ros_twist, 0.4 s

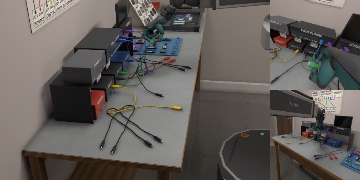R 612 310 185, -14 42 -90, 99 15 -8, 0, tips 18 34 105, 19 60 103, 7 32 70, -8 29 64, -17 31 56. Base. Camera 2 1821 777, 38 -80 -46, -91 -41 -4

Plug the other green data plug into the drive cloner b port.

twist: {linear: {x: 0.037, y: 0.034, z: 0.030}, angular: {x: 0.04, y: 0.00, z: -0.75}}
gripper: {position: 0.000}
thumb: {thumb_x: 0.000, thumb_y: 0.000, thumb_z: 0.000}
index: {index_x: 0.000, index_y: 0.000, index_z: 0.000}
middle: {middle_x: 0.000, middle_y: 0.000, middle_z: 0.000}
ring: {ring_x: 0.000, ring_y: 0.000, ring_z: 0.000}
little: {little_x: 0.000, little_y: 0.000, little_z: 0.000}
cmd_vel: {linear: {x: 0.000, y: 0.000}, angular: {z: 0.000}}
